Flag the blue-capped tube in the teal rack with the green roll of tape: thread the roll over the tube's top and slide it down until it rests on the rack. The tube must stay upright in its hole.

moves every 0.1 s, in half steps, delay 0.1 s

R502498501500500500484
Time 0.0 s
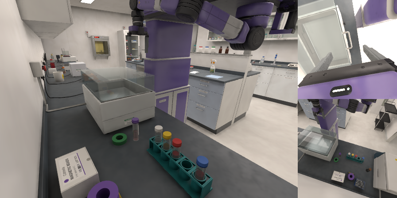C521 R483511484500600500582500557110e544459427

R502500488502496501500
R505502466501488503500
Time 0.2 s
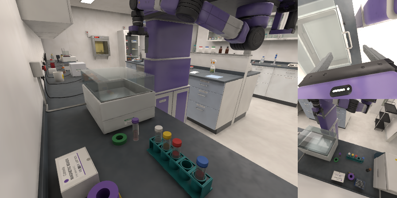C521 R483511484500600500582500558098e544459427

R507504440503484504500
R509504416503484504500
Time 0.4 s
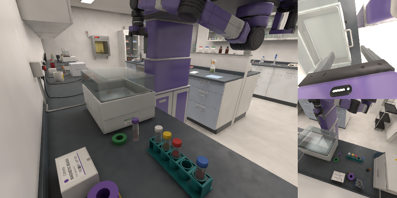C521 R483512479499600501578501562094e546459423

R508508400503484504500
R507510397503484504500
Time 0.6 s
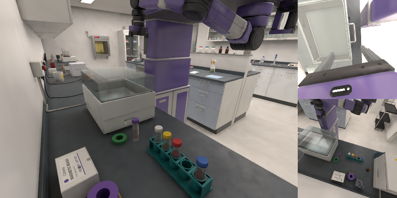C521 R484513468497600502574501567094e549459415

R506512399503482504500
R506512399503482504500
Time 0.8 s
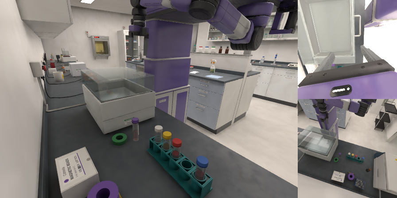C521 R485514457495600503570501572094e553460406

R503514397503484504500
R500518398503484504500
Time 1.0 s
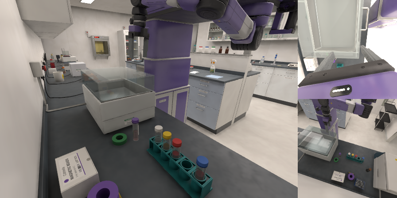C521 R485516445494600503565502576094e558461398

R499520400503484504500
R497524401503484504500
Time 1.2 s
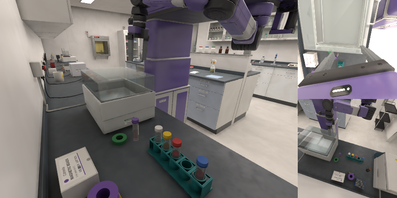C521 R485519434492600504560501580094e563462391

R492528400503484504500
R487532405502484505500
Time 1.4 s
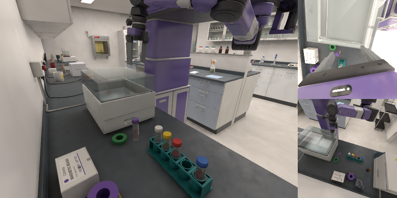C521 R484522422490599505555501584094e567465386

R486540408502484505500
R481548413503482504500
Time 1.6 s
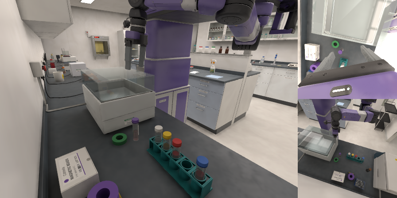C521 R482526411488599505549501587094e570468382

R477558420503482504500
R473566431502484505500
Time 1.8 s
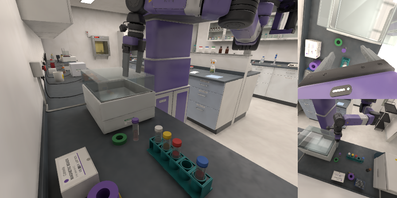C521 R480532401487599506543500590094e572471379

R472574442500484504500
R469582452500484504500
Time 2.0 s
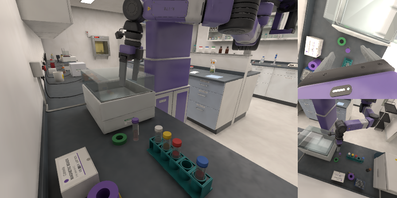C521 R477540394485599506537500593094e572476378

R468588467502486505500
R468594479503488504500
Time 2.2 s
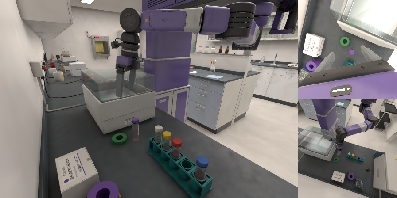C521 R473550389483598506532500595094e570482378

R473596488
R476598494499498502500
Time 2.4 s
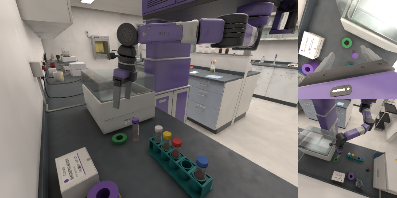C521 R470561386482598506528499596094e568488380

R479598498
R480596503
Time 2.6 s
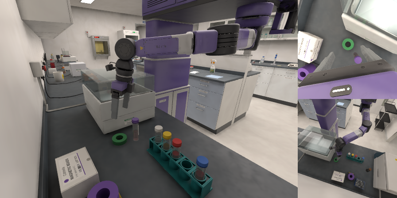C521 R467573385482598506528499596094e565495383

R486584506
R491572504
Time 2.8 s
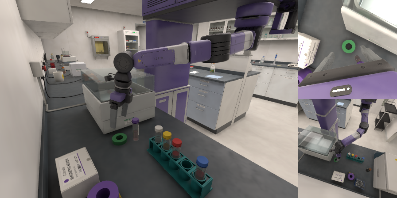C521 R465583386482598506528499596094e562501387

R494554503
R494536506
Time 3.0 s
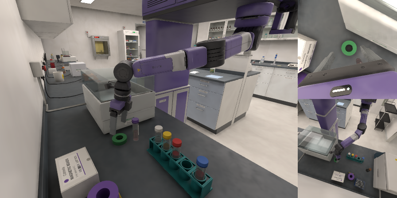C521 R464591386482598506528499596094e560506390

R498520504
hold
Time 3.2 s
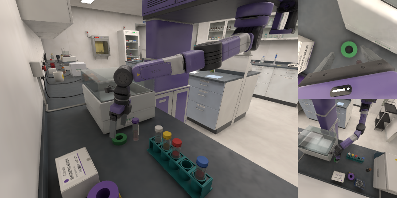C521 R463595386482598506528499596094e559509392

R502498501
hold
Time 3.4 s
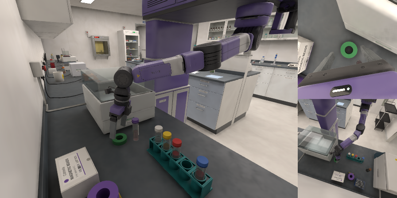C521 R463595386482598506528500596094e558509393

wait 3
R503494504
hold
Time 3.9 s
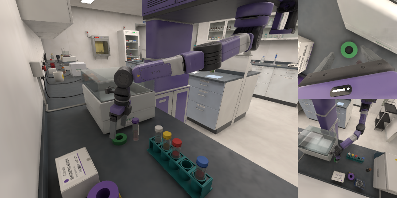C521 R463595386482598506528500596094e558509393

hold
hold
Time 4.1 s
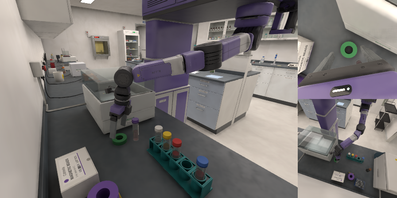C521 R463595386482598506528500596094e559509392

R500514504499506502500
R499534506499510502500
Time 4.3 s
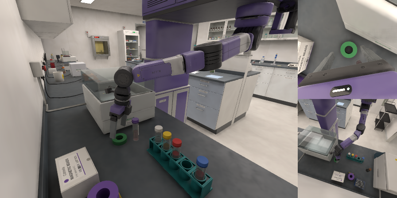C521 R463595386482598506528500596094e559509392

R500544504500512500500
R499542502500512500500
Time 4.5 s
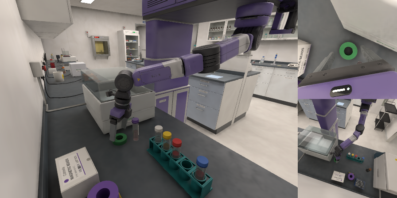C521 R463600387482598506532500595094e558511394

R501534503499508502500
R502522501499504502460
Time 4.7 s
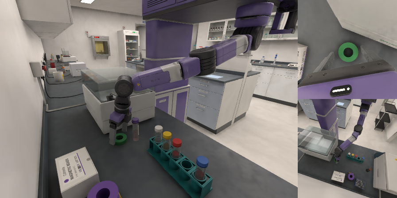C521 R463605387482598507537500593094e556514398

R502512501500502500460
R499502502500500500460
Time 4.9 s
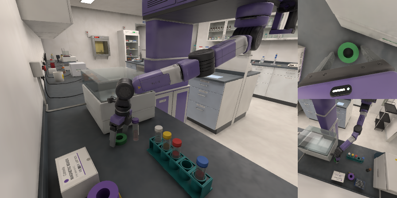C521 R463608387482598508538500593089e556516399

R500498500500498500460
R501498503500500500490
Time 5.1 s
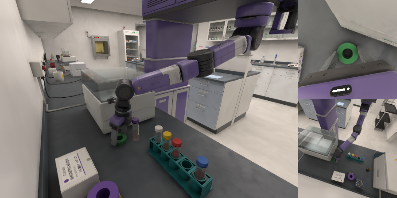C521 R463608387482598508537500593069e555517400

R501498503500500500490
R502498501500500500490
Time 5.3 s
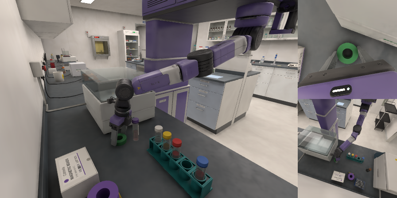C521 R463608387482598508537500593069e555517400

hold
hold
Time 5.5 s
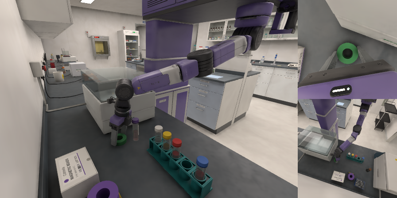C521 R463608387482598508537500593069e555517401

hold
R502474501
R502446501
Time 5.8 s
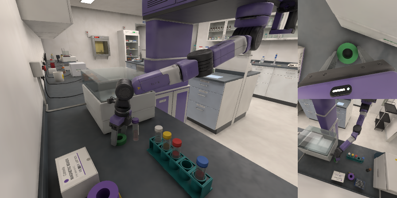C521 R463608387482598508537500593069e555517401

R502416501
R504398502
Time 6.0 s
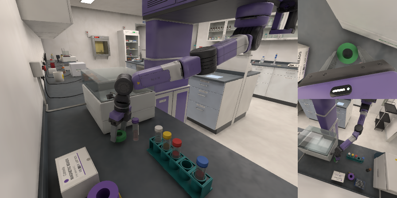C521 R463598387481598507537500593069e558511394

R512388495500500500500
R524392485
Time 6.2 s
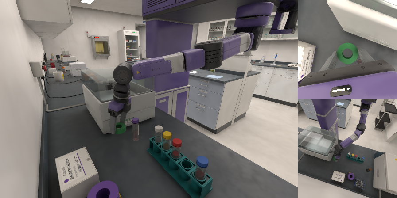C521 R463589387481598507537500593069e559507392

R545410467
R564430453
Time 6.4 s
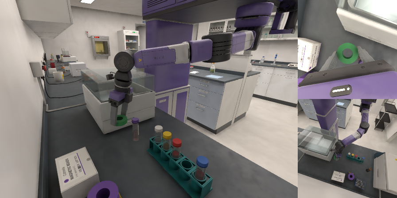C521 R466577384481598507537501593069e562501386

R577450441
R583470438
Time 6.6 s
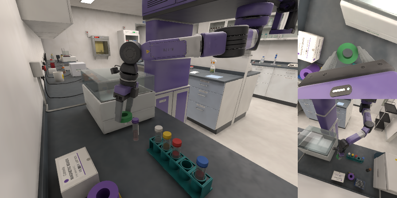C521 R474571378481598507537501593069e570496379

R587484435
R588494434
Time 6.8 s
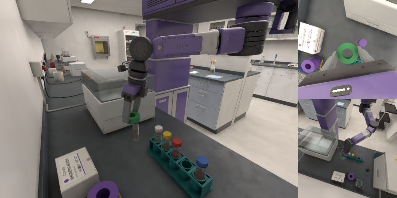C521 R483568371481598507537501593069e579494372

R589498432
R588498434e582510465
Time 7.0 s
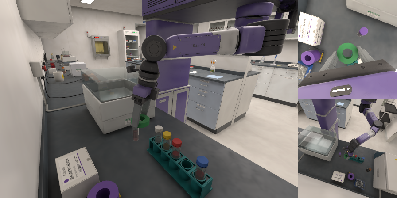C521 R496568361481598507537500593069e593494364

R588498434e584510470
R588500434e581504475
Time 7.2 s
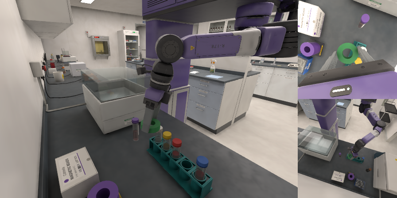C521 R503568355481598507537500593069e598494362

R588498434e577498480
R588498434
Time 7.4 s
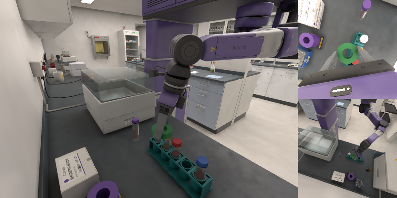C521 R513568348481598507537500593069e607495359

R585500434
R581502437
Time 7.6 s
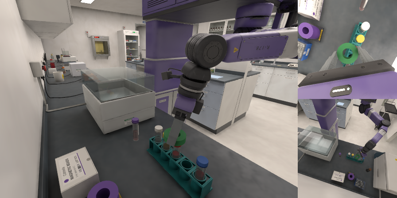C521 R522569340481598507537500593069e615495357

R572506446
R560508455
